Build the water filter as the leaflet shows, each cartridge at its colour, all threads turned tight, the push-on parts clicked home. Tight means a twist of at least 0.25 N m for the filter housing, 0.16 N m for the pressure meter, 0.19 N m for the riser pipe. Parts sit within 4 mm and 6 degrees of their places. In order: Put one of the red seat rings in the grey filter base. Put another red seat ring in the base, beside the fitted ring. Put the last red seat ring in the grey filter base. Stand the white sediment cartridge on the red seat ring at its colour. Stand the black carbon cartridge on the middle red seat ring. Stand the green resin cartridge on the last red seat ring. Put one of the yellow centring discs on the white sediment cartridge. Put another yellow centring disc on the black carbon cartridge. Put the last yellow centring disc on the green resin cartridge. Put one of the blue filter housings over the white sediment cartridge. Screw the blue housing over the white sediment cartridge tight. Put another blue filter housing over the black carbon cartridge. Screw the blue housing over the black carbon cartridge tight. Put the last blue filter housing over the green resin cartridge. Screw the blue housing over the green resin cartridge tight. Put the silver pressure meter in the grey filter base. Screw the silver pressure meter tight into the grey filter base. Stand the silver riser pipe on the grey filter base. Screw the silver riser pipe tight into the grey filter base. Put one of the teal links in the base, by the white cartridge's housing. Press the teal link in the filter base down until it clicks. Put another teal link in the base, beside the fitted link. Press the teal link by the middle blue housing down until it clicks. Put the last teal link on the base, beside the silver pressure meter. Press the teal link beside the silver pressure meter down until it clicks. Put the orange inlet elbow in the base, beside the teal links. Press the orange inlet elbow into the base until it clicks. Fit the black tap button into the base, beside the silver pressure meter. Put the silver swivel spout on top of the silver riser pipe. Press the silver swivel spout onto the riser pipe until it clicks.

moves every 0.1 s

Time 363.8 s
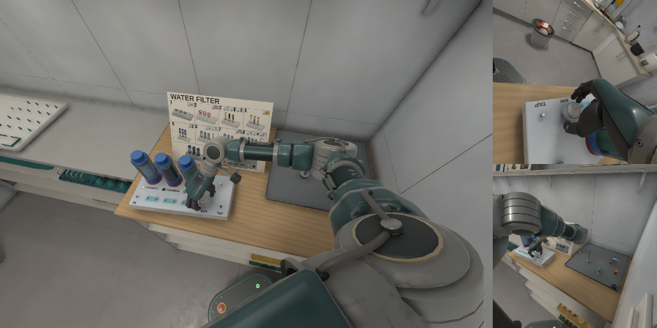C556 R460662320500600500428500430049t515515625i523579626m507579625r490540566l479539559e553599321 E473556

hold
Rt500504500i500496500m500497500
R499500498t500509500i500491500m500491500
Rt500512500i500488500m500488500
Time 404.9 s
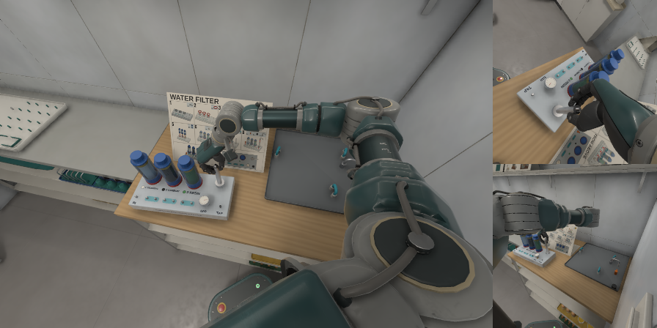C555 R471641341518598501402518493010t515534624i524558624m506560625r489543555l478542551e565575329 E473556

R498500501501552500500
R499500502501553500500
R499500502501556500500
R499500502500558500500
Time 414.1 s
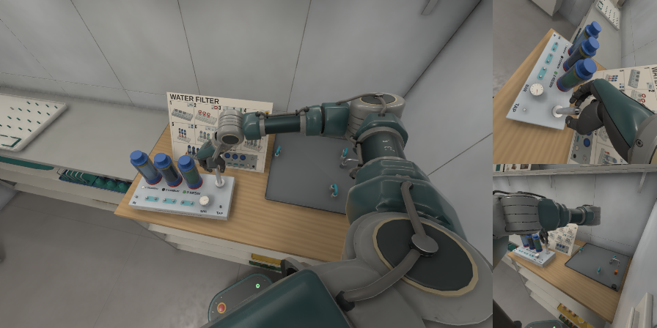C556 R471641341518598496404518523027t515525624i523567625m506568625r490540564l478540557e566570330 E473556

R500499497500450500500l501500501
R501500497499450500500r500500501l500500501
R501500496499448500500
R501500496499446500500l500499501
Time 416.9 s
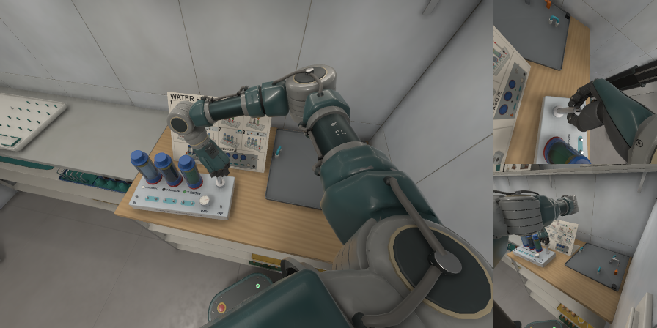C556 R473641341486598510578517440011t514533624i524557625m507560625r490540563l479539557e533564338 E473556

R498500496500556500500i499494498m499491496r500500497l501501498e519508498
R498500496501557500500l501501498e522505498
R497500497501558501500r500500497l501501498e528505497
R497500497500558501500r500501497l500500498
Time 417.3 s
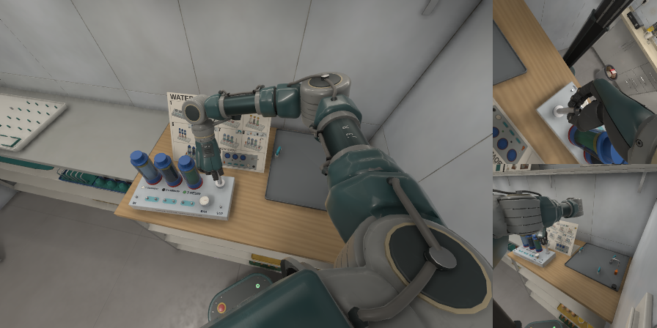C556 R472641340498598518512518402010t515533624i524557624m506560625r490540560l479540555e541566337 E473556

R497500498500557501500e532502495
R497500499500557501500r500501497l500500498
R497500500501557501500
R497500500501557501500e531495493
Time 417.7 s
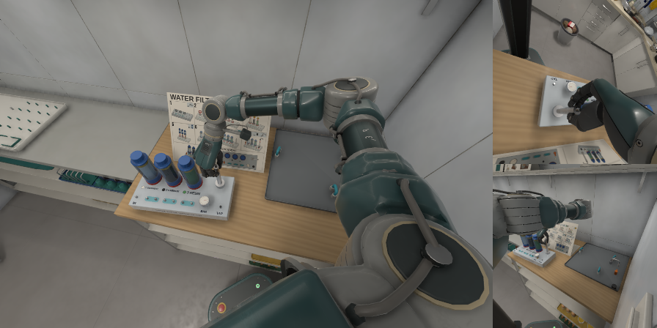C556 R472642340511598514439518423010t515533624i524557625m506560625r490541557l479540552e554567335 E473556

R497500501500556500500r500501499l500501499
R497500501500553501500
R497500501500550501500
R498500501500549501500r500502499l500501499e515507493
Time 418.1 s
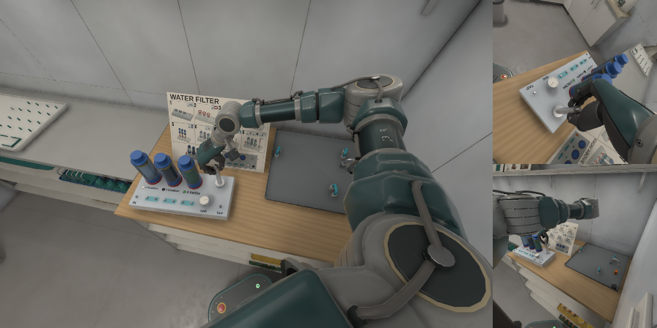C555 R471641341517598503403517484010t515533624i524557625m506559625r490542556l478541551e563564333 E473556

R498500501500549500500e514526489
R499500501501550500500e511539486
R500500502501553500500
R500500502501556500500
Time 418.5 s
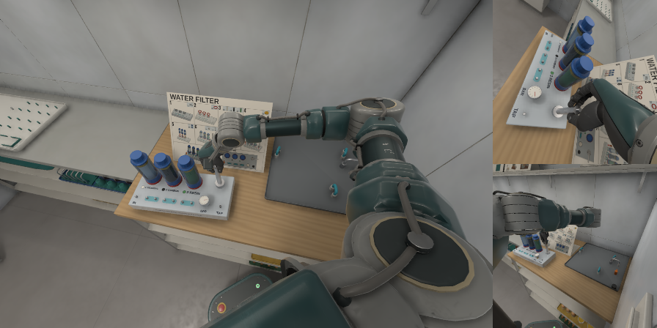C555 R471641341515599492411517542010t515533624i524557625m506559625r490543556l478542550e566575329 E473556

R500500502500558499500
R501500502500559499500
R501500501500558499500
R501500500501556499500e470514504
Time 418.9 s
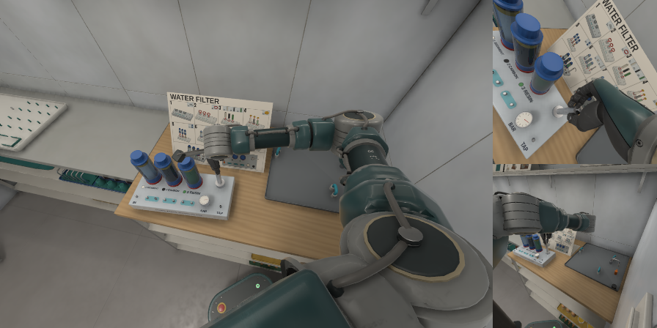C555 R471641341503598482476518595010t514533624i524557624m506559625r490543556l478542550e559584329 E473556

R501499500501538499500
R500499500501517499500t504518494
R500499500500504499500
hold
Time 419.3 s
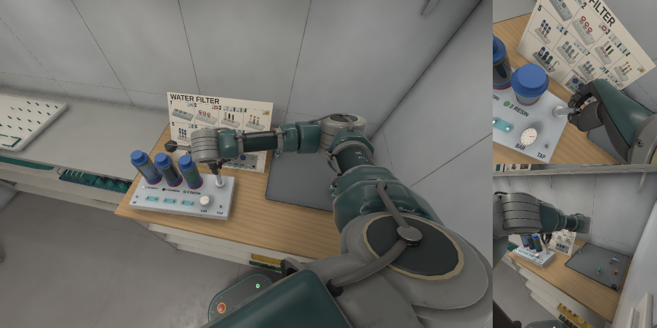C555 R471642342498598483509517598010t514533624i524556624m506559625r490543556l478542550e554586329 E473556

hold
Rt503510497i499497499m500495498
Rt500501500i500499500m500499500
Rt500499500i500501500m500501500
R500500499500497499500t500499500i500502500m500502500
R500500499500478499500t501499500i500503500m500503500
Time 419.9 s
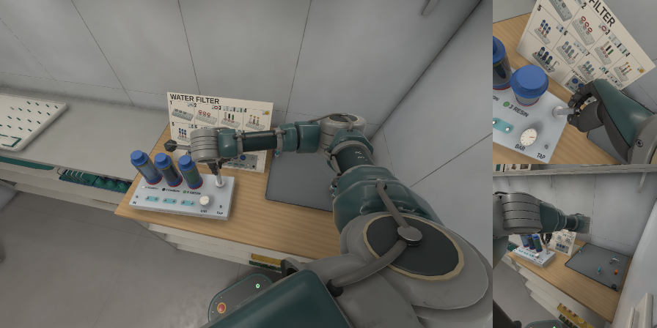C555 R471641342498598483508517598014t513530624i524557625m506560625r490543556l478542550e554585329 E473556

R499500498500457499500t501499500i500503500m500503500e525483500
R499499498500445499500t501495500i500508500m500506500r500499502l500499501
R499500497500443499500t501495499r500498506l501498505
R499500497499443500500t501496500i500506501r500498504l500498504
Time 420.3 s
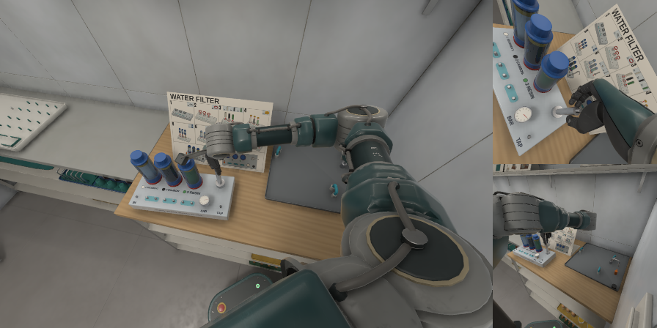C556 R471641341510598485446518583024t514526624i524565625m506566625r490542558l478541552e563579329 E473556

R499500497499444500500t501499500r500497504l501498506
R498499497500446500500r500498504e508476504
R498499497500448501500t500501500l501500504e497465510
R499499498500450501500l500500502e491467511
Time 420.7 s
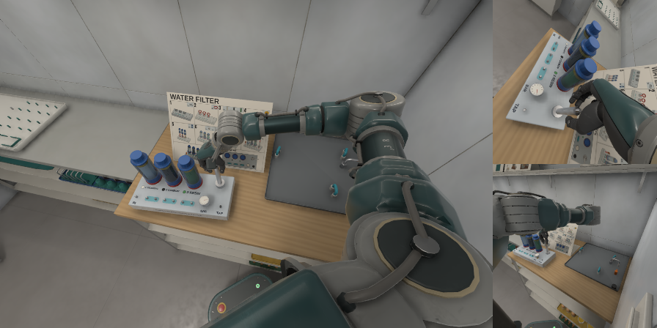C556 R471642341517598495407518532027t515525624i524567626m506567625r490539563l479539558e565569331 E473556

R501499498500451500500r500500502
R501500497500451500500l500500501
R501499496499449500500r500501501
R501500496499446499500r500501501
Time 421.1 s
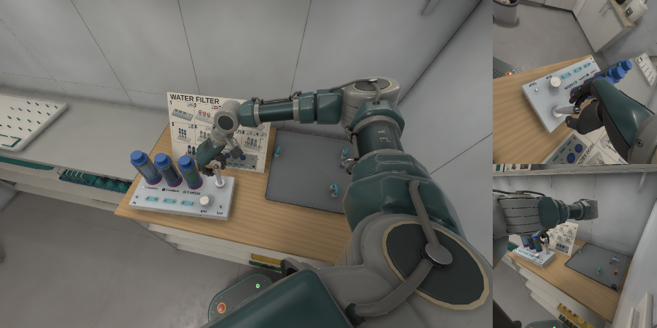C556 R471642341516598508411518458027t515525624i524567626m506567625r490539565l479539560e561566333 E473556

R501499496500444499500
R501500497500443500500e470504507
R502500497500442500500
R502500498500442499500e467498506
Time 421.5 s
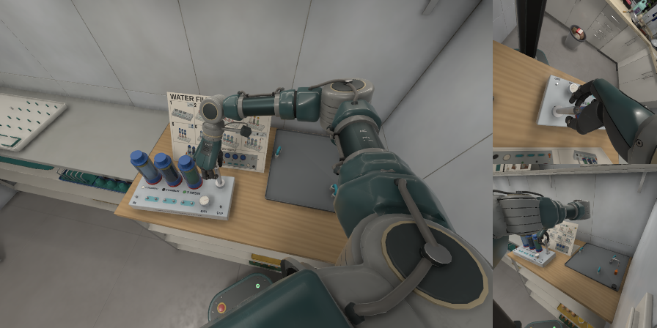C556 R472642340505599516466517407027t515525624i524567626m506567625r491540566l479539560e550568335 E473556

R502499499500442499500
R502499500501442499500
R502500501501442499500e470491504
R502500501501443499500
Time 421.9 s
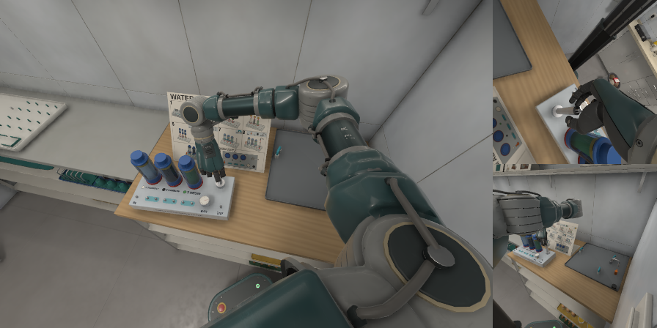C556 R472642340493598516534518407027t515525624i524567626m506567625r490540566l479539560e538567337 E473556

R501499502501443499500e479487502
R501499501501447499500
R500499501501466499500
R500500499500487499500
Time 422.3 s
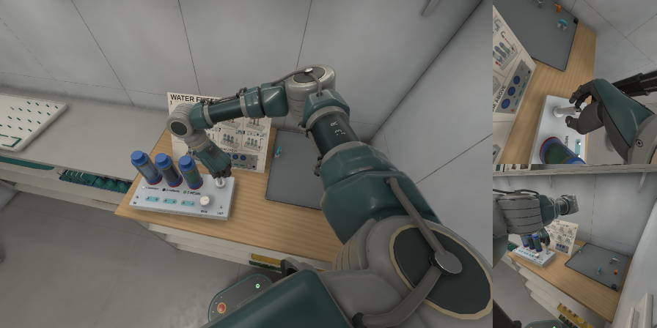C556 R473642341484598507589518458027t515525624i524567626m506567625r490540566l479539560e532563338 E473556

hold
hold
Rt500503500i500496500m500497500
Rt500508500i500494500m500492500
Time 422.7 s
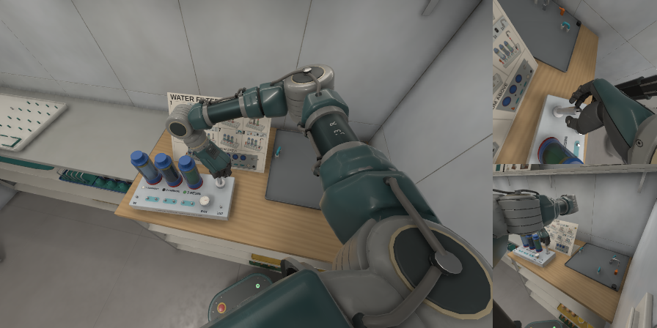C556 R473642341484598507590517459027t515526624i524567626m506567625r490540566l479539560e531563338 E473556

Rt500510500i500494500m500493500
Rt500504500i500494500
Rt500499500i500499500m501500500
R499499498500504500500t500506498i499497499m500497499r500500499l500500499
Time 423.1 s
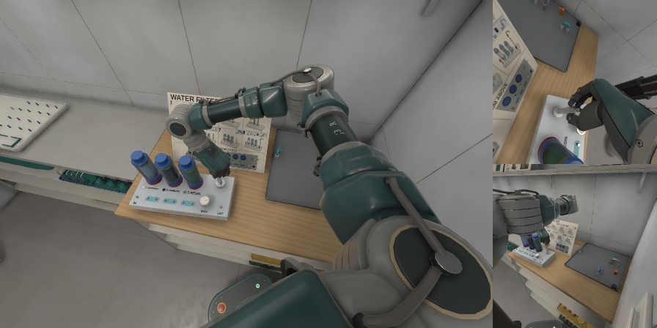C556 R473642341484598507590517459014t515531625i524560626m506561625r490540566l479539560e531563338 E473556

R499500497500522500500t501513495i499494497m500494497r500500497l501500497
R499500497501542500500t501515495m499493497e510506499
R499500497500555500500t502514496i499493498m500493497r500500497
R499499496500557501500r500500497l501500497e521505499
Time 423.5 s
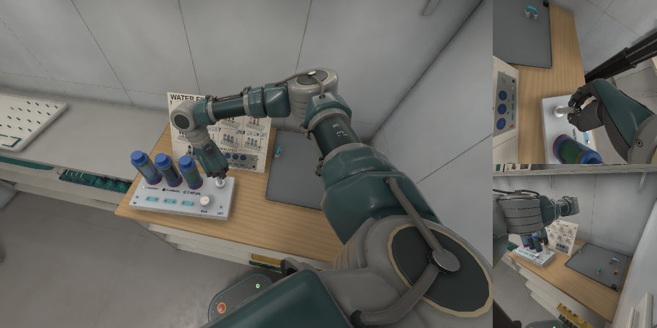C556 R473642341488598513568518429011t514533623i524558624m506560625r491540563l479539557e535565337 E473556

R498499497500558501500t503515495m500492497e526505498
R498499497501557501500t504517495i498493498r499500497
R498500498500557501500t504517494r499500497l500500498e531503496
R497500498500557501500l500500498
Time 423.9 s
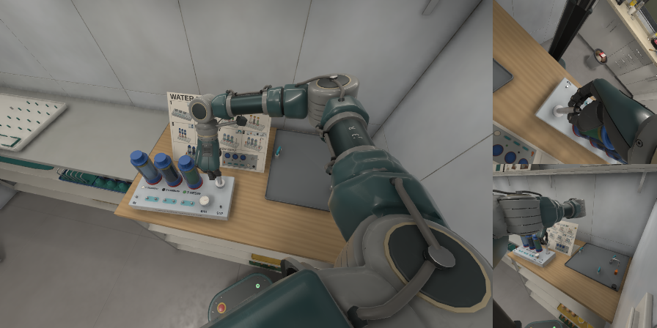C556 R472642340502598517487518402011t514533624i523557625m506560625r490540560l479539554e545566336 E473556

R497499499500558500500r500501498
R497499500501558500500r500501498l500501498e532498493
R497499500501556501500
R497499501501555501500e525491494
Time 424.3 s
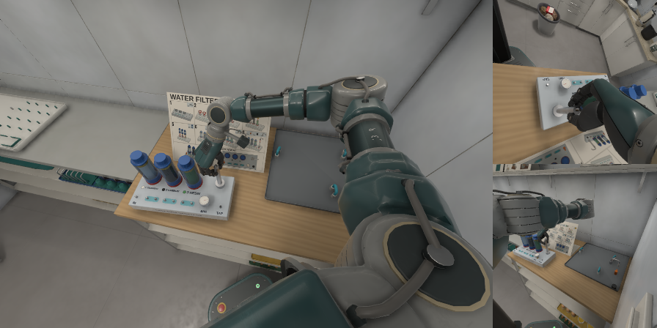C556 R471642341515598511421518441011t514533624i523558625m506560625r490541557l479540552e557566334 E473556

R498499501500552501500i499493497m499491496r500502499l500501499
R498499501500549501500
R498499501500547501500e513506494
R498499500500548500500e512523491
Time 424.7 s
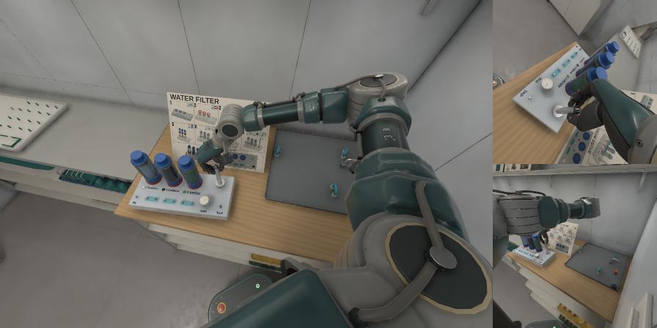C555 R471642341517598499402517504010t515533624i524558625m506558625r490542556l478541551e564564332 E473556

R499499501500550500500e510539487
R500499501501554500500
R500499501501557500500
R500499501501558499500
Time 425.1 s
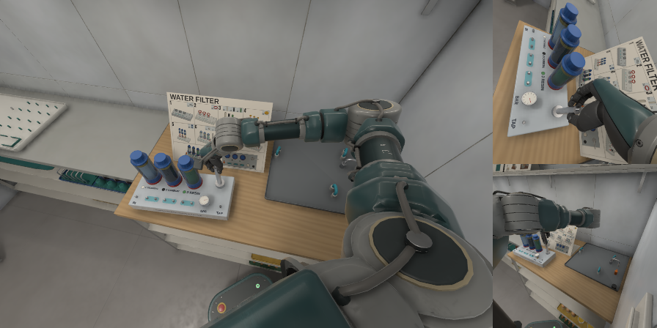C556 R471642341513598489423517561010t515533624i524558625m505558625r490542556l478541551e565576329 E473556

R500499501500558499500
R501499500500558500500
R501499500500553500500e471515503
R500498499500534499500
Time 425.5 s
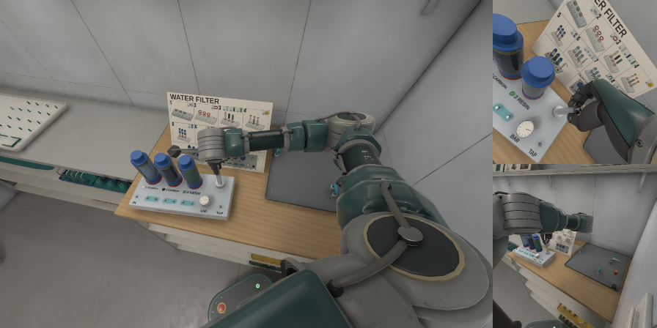C555 R471642341499598482497518598010t514533624i524557625m505558625r490542556l478541551e556584329 E473556

R499498499500514498500
R499498499500503499500t505518494m500493497l500501500
hold
R499499499500500500500
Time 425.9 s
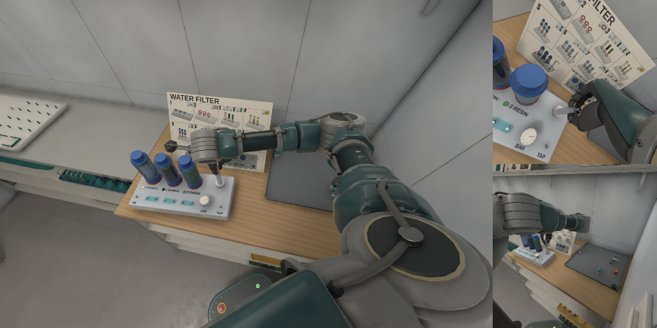C555 R471642341498598483510517598010t514533624i524557625m505559625r490542556l478542551e553585330 E473556

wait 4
Rt503510497i499496499m500496498
Rt500501500i500499500m500499500
Rt500499500i500501500m500501500
R499499499499496499500t500499500i500502500m500502500
R499499499499478498500t501499500i500503500m500503500
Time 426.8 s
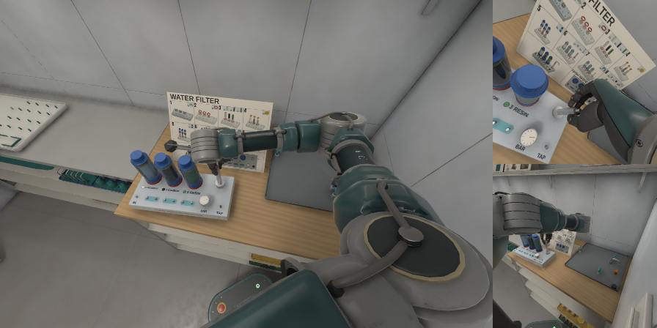C556 R471641342498598483508517598014t513530624i524558625m505560625r490542556l478542551e554585330 E473556

R499500498500457499500t501498500i500503500m500503500
R499500498500445499500t501495500i500507500m500506500r500498502l500499501e530480498
R500500497500443500500t501495499i500507500r500498506l501498505
R499499498500444500500t501497500m501504500r500500505l500498504
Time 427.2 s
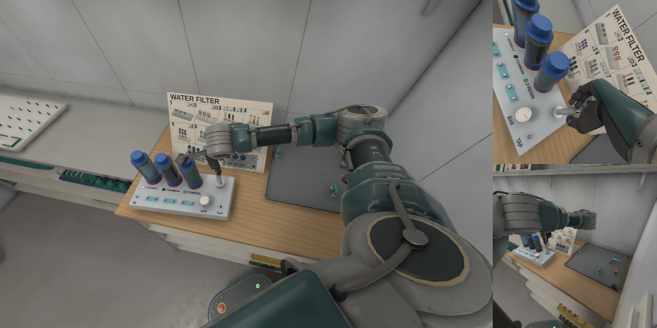C556 R471642341510598485446518582024t514526624i524565625m505566625r490541558l478541552e563578329 E473556

R499500497500444500500t501500500r500500503l501498504
R499500496500446500500r500500502l501498503e505475505
R499500496499448500500l501499503e497466510
R500499498500451500500m500501500r500500502e493469510
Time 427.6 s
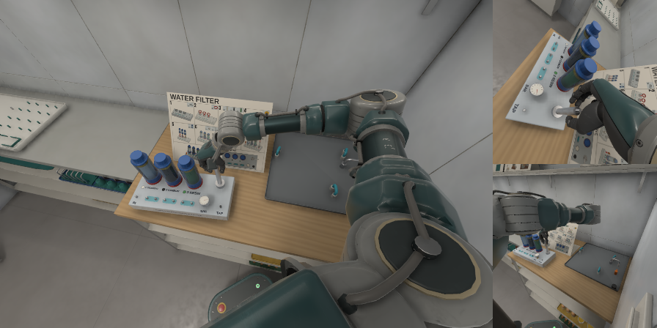C556 R471642341517598495407518532026t515526624i524567625m506567625r490541562l479538557e565569331 E473556

R500499498500453500500r500500502
R501500497500453500500l500500501
R501499496499450499500r500500502
R501500496499447499500l500501501
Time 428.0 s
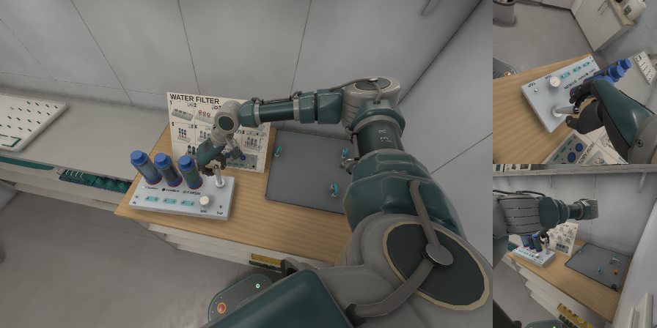C556 R471642341516598508410518460027t515526624i524567625m506568625r490541565l479538559e561566333 E473556

R501499496500444500500e474505507
R501500496500443500500e471503507
R502499497500442499500e467501507
R502499498500442499500
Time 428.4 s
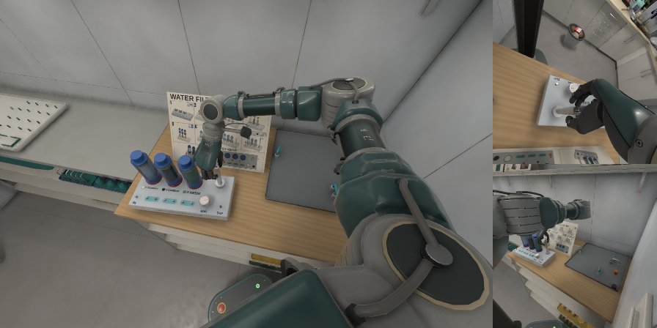C556 R472642340506598516464517408027t515526624i524567625m506568625r490541566l479539559e550567336 E473556

R502499499500442499500
R502500500500442499500e468497504
R502500500501442499500
R501499501501442499500e474488503
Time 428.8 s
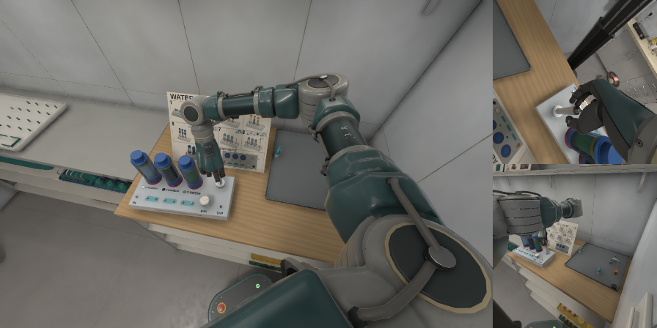C556 R472641340492598515541517410027t515526624i524567625m506568625r490541566l479539559e538566337 E473556

R501499501501442499500
R501499502501446499500e482487502
R501500500500465499500
R500499500500485499500
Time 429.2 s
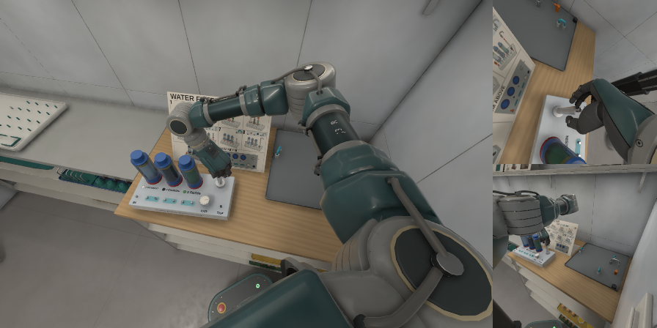C556 R473641341484598507589518457027t515526624i524567625m506568625r490541566l479539559e532562338 E473556

hold
R499500499501500500500
hold
hold
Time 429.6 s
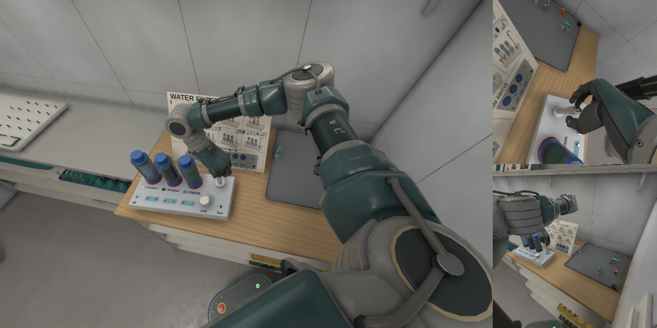C556 R472641341484598507590518460027t515526624i524567625m506568625r490541566l479539559e531562338 E473556

Rt500505500i500496500m500495500
Rt500510500i500490500m500490500
R500499499500501500500t500503500i500499500m500499500
Ri500500501m500499500
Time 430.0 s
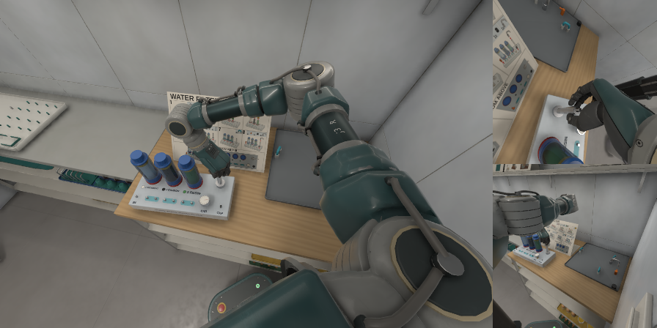C556 R472641341484598507590518459015t515532624i524561625m506562625r490541566l479539559e531562338 E473556

Ri500497500m500496500
R499500498500504500500t501505499i499497499m500496499
R499500497500522500500t501513497i499494498m500495498r500500498l500500498
R499500497500542500500t501516495i499495498m500494497r500500497
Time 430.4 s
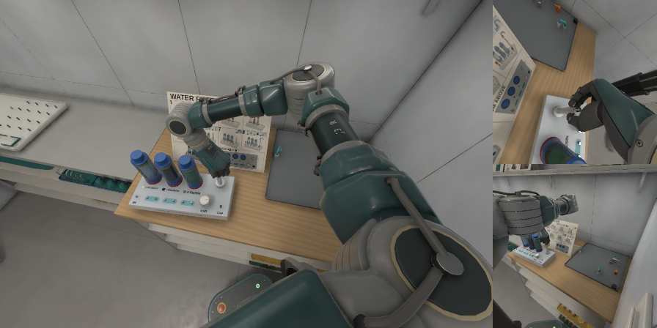C556 R472641341485598509584518449012t515533624i523560625m506560625r490541565l479539559e532562338 E473556

R499500497500554500500t501511497i499496499m500495498l501500497e514507499
R499500496500557500500t502512497i499496499m499494498r499500497
R499500496500557501500t503514496i499495498m499493497r499500497l501501498
R498500496500557501500t503516495i499494498m499492497l500500498e529505497
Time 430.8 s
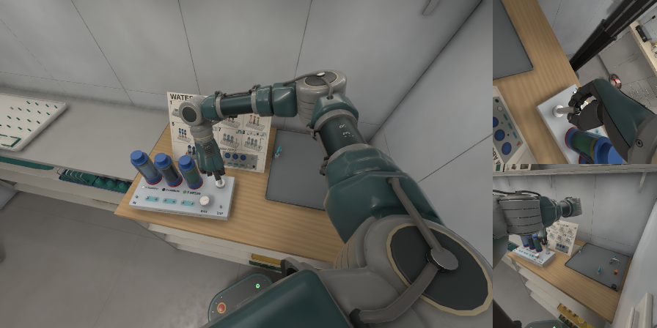C556 R472642341496598517526517405011t514533624i523558624m506560625r490541561l479540556e539566337 E473556

R497500497500558501500m500493497r500500497l500500498e529501497
R497500498500558500500t503518494i499494498m500492497l500500498
R497500499501557501500r500501497l500501498
R497500499501557501500
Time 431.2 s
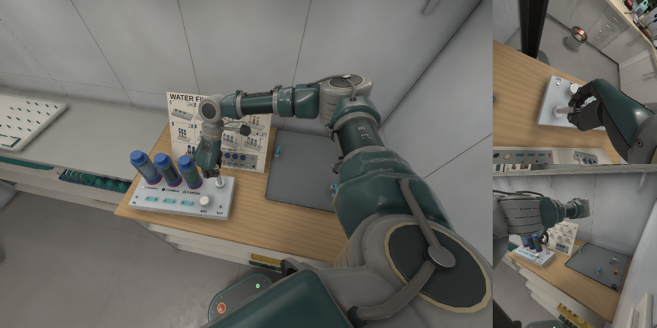C556 R472642340509598515450518415011t514534624i523558624m506560625r490541559l479540553e551566335 E473556

R497500500501556501500e530494493
R497500501500555501500r500501498l500501498
R497499501500552501500
R497499501500549501500
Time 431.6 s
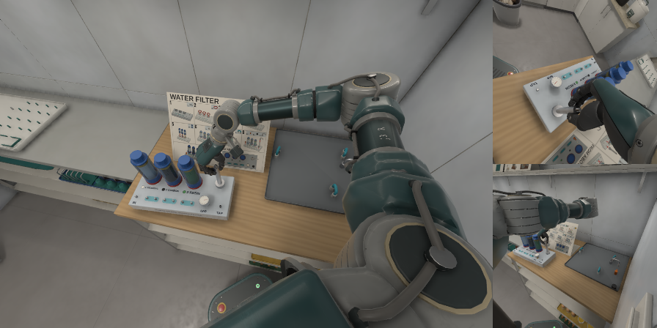C555 R471642341517598505405518473010t515533624i523558624m506560625r490542556l478541551e561563333 E473556

R498500500500547500500e514506494
R498500501500548500500e512522491
R498500501501550500500e510537488
R499500501501554500500e503535490
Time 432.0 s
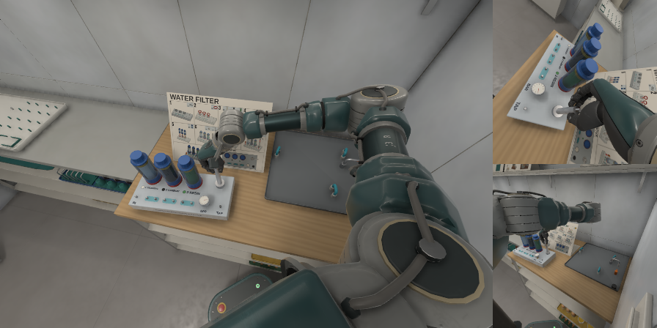C555 R471642341516598493409518537010t514533624i523558624m506559625r490542556l478542551e566571330 E473556

R500500502501557500500
R500500502500558500500
R500500501500558500500
R500500501500558499500
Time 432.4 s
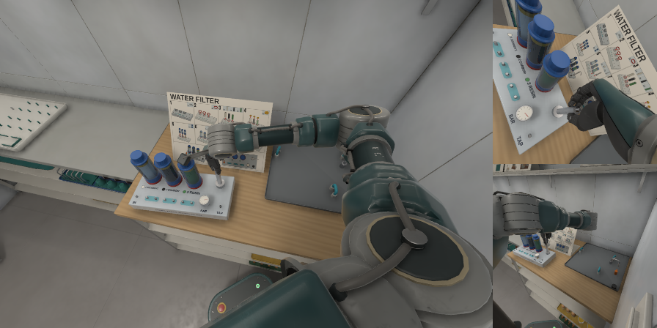C555 R471642341506598483461518590010t514533624i523558624m506559625r490542556l478542551e561580329 E473556

R501499500501553499500e470513504
R500499500501534499500
Rt505518494r500501500
R500499500500503499500
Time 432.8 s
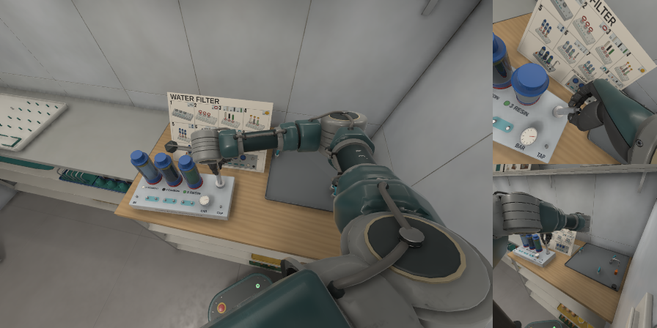C555 R471642341498598483509517598010t513533624i523557624m506560625r490542556l478542551e554584330 E473556

hold
R499500499500500500500
hold
hold
